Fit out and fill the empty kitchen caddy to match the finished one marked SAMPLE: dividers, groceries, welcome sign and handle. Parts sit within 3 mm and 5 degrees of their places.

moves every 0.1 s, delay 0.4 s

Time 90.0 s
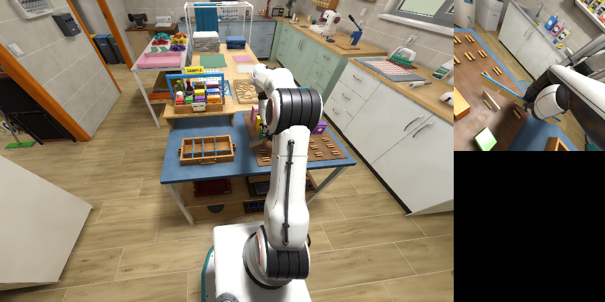C549 R558637395501600499544499410000t520556676i530575678m511575677r486560580l469560573e536549322

R483497499500482500500
R483498499500482500500
R484499499500482500500
R484499499501481500500
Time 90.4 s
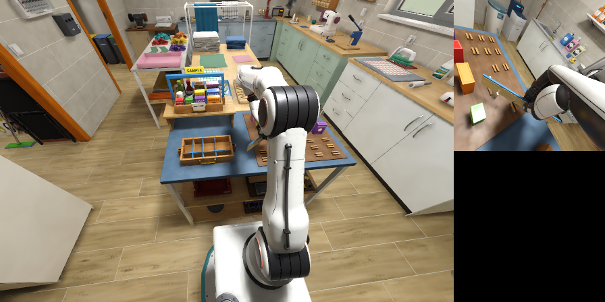C549 R550635395501600499567499426000t520556676i530575678m511575677r486561580l469560573e530546317

R484499499501481500500
R485499499500482500500
R485499500500482500500
R486499500501482501500
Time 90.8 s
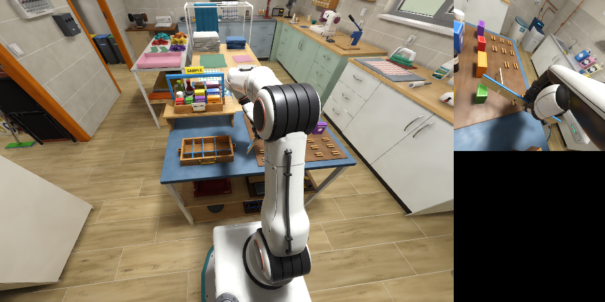C549 R543635395502600499585498447000t520556676i530575678m511575677r486561580l469560573e527542311

R485498499501482501500m497482490
R486498499501482500500
R485499499500481500500
R486499499500482500500m495481489
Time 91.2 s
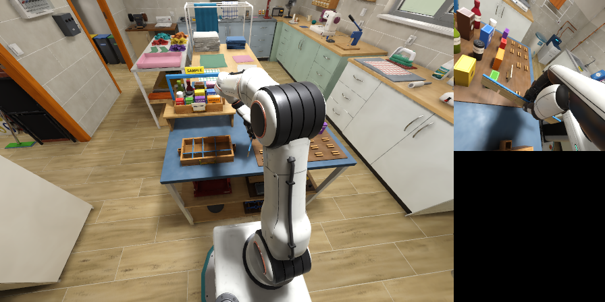C549 R536635396502600500596498473000t520556676i530575678m511576677r486561580l469560573e525539305

R486499499501482501500
R486499499501482501500
R485499499501481501500t508539482m499483491
R485499499501482500500
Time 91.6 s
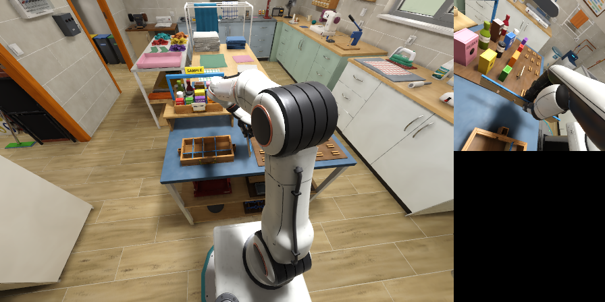C549 R529635396502600500600498501000t520556676i530575678m513575677r486561580l469560573e524536298

R486499499500482500500
R486499500500482501500m496481490
R486499500501482501500
R485498499501482501500m499483491
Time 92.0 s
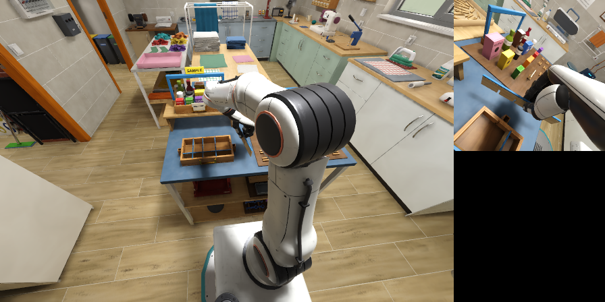C549 R522635397501600501596498529000t519556676i530575678m508576677r486561580l469560573e525533292

R485499499500482501500i498476490m506491496
R485499500500481501500
R485499500501482501500t504539482i499475489m500486492
R484499500501482501500t503538482i500473487m499485491
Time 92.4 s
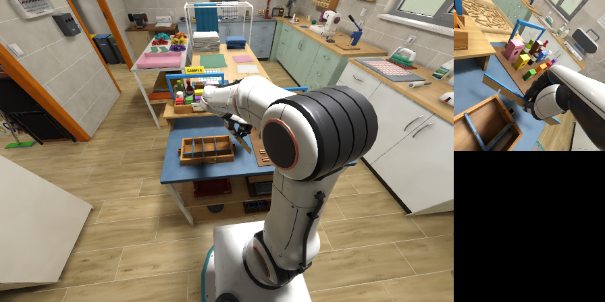C549 R515635397501600502584498554000t520555676i530576678m502573676r486561580l469560573e526532286

R484500499500482501500t502538482i502471486
R484500500500481501500i502471486m501487493
R483499500501481502500t497539482i497478490m501488494
R482499500501482502500i496480491m501487493
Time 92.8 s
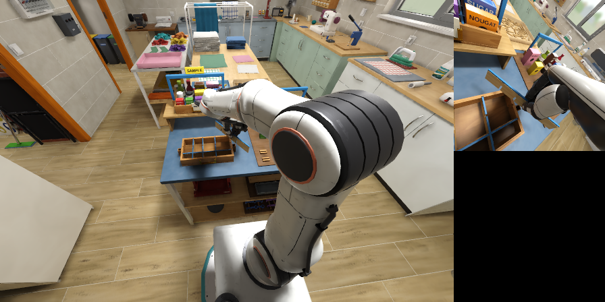C549 R508635397501600502566498575000t522556676i525577679m508574677r486561580l469560573e528531281

R482500500500482501500t496539482i495482492m499485492
R481500500500482501500
R479501501500481501500t496538482i496480491
R477502501500482502500
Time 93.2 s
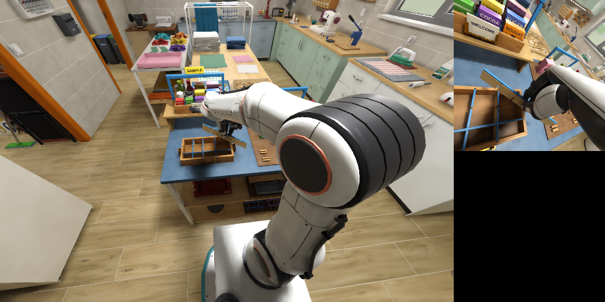C549 R500636398500600502542498591000t526555676i534575678m508575677r486561580l469560573e530530278

R475503501500482502500
R474505500500485502500t496539482i494483493
R473508500500489501500
R480512500500495501500
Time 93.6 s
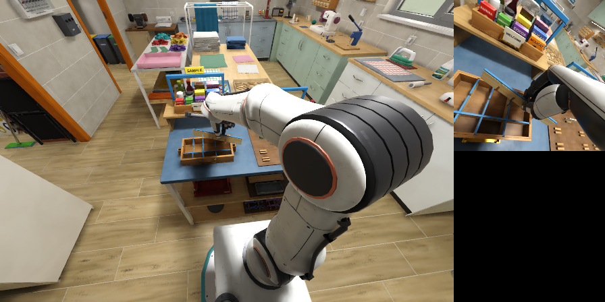C549 R491636398500600501515499599000t525556676i534575679m507575677r486561580l469560573e530530278

R487514500t496538482i494481492m501485492
R495509500
hold
hold
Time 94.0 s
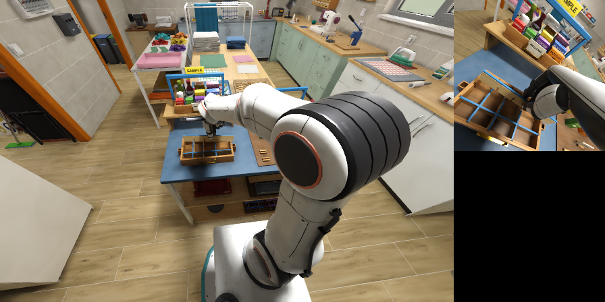C549 R480639399499600501492499600000t524556676i536575679m506575677r486561580l469560573e528531281

R501499499501500501500
R501499499t495538482
hold
hold
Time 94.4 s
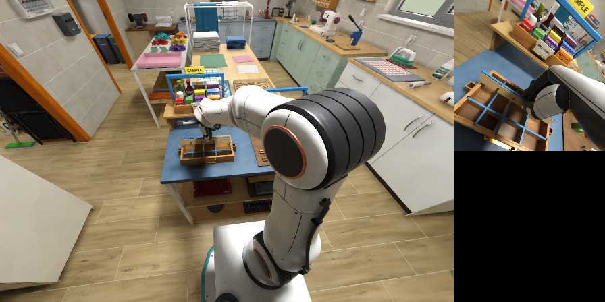C549 R476643399499600501491499600000t524556676i536575679m508576678r486561580l469560573e526531284

hold
R502499500
R502500500
hold
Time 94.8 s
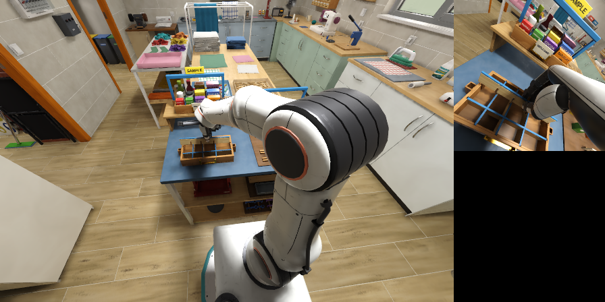C549 R476643399498600502491498600000t523556676i536575678m508576678r486561580l469560573e526531283

Rt498537483i493481492m499482491
hold
hold
R502499498503503498500t501536483i495479490m499481490
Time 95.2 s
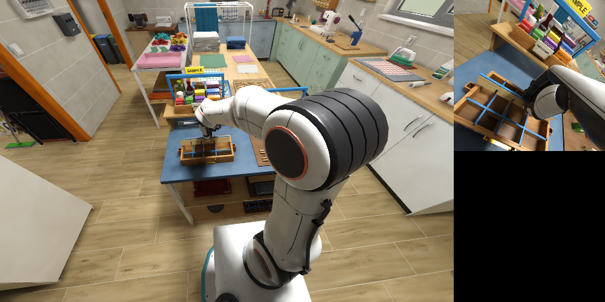C549 R476643399498600502491498600000t521556676i536574678m508577678r486561580l469560573e526531284

R502500497506507496500
R500500497507507496500
R500500498506506496500
hold
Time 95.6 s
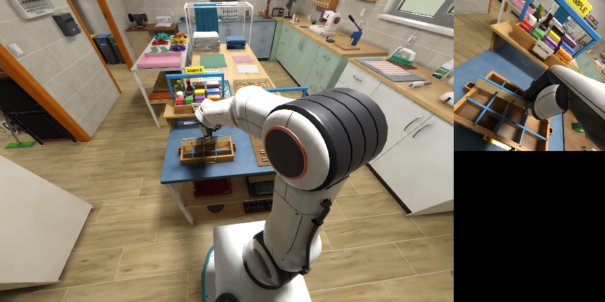C549 R476643399498600502491498600000t518557676i533574678m508578679r486561580l469560573e526531284

R500499499501501499500t504537484
hold
hold
R499501500501501501500
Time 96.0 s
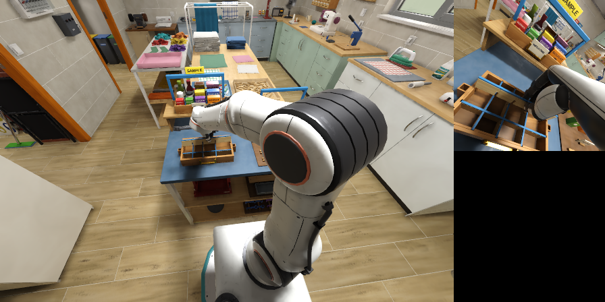C549 R477644399504599510500490600000t517556676i532574678m506577678r486561580l469560573e525531282

R498502501
R499503500502502501500
R500503499502502502500
R501503499
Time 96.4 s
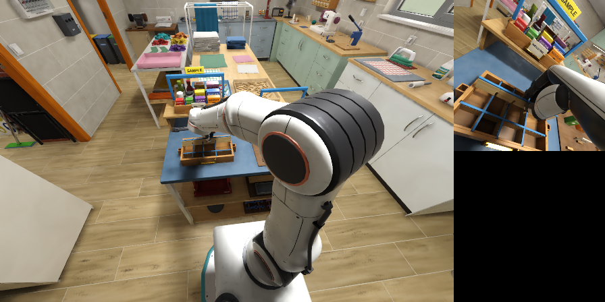C549 R477644399505599511501489599000t517556676i532574678m506577678r486561580l469560573e525531282

R501503500
R502503499
Rt505537484i496479490
R502500499
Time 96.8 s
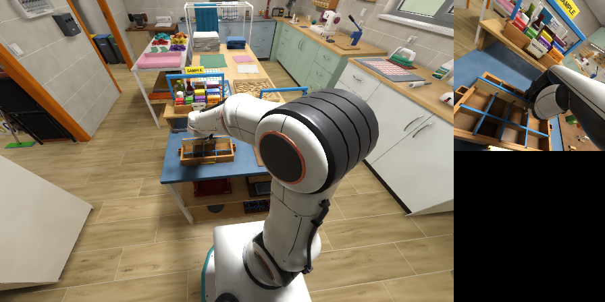C549 R476645399503599513504487599000t517556676i532574678m506577678r486561580l469560573e524531283

R501500499500500499500
R501501500
Rt505537483i494481491
R501501500
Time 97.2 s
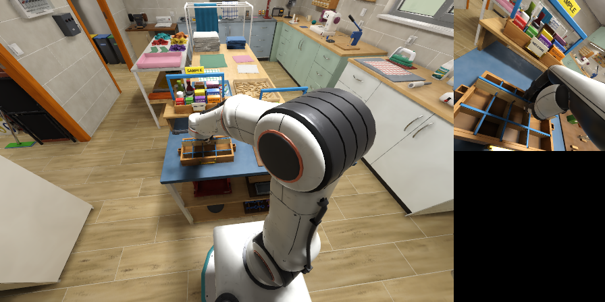C549 R476647399503599513504487599000t517556676i533574678m506577678r486561580l469560573e524532284

R500502499501500499500
R500503499
R500503499t506538483
R501502500
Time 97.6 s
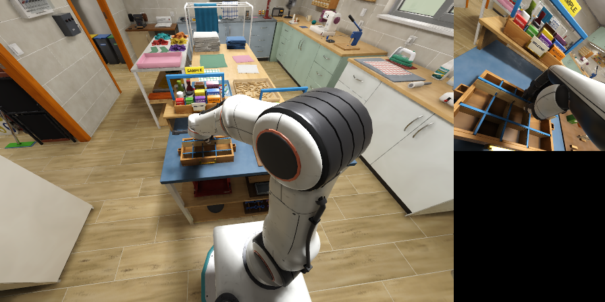C549 R476647399504599513504487599000t517556676i535573678m506577678r486561580l469560573e524532284

hold
Rt507538483i492481491m501481489
hold
R501500499
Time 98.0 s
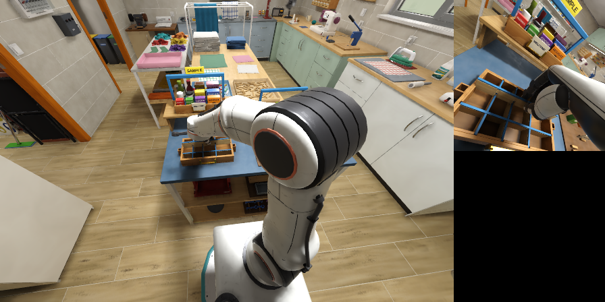C549 R476648399505599513505486599000t517556676i536572678m506577678r486561580l469560573e523532285

R501504499t507538483i492480490
R501510499
R501514500
R501514500t509538483i493478489
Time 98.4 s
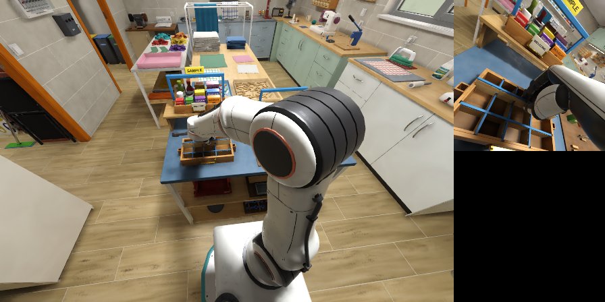C549 R476649399505599513505486599000t518556676i536573678m509577678r486561580l469560573e523532285

R501512499
R501510499
R501506499
Rt510538483
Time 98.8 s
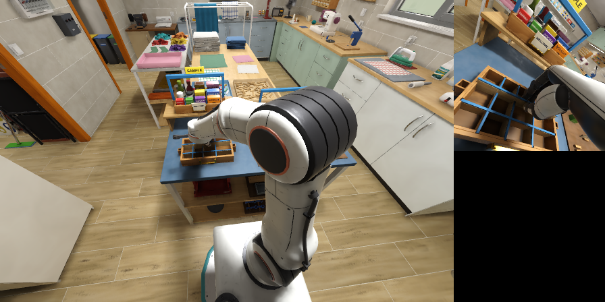C549 R476653399505599513504486599000t517556676i534573678m510577678r486561580l469560573e521533287

hold
hold
Rt505520493i495489495m498490495
Rt499500500i500499500m500499500
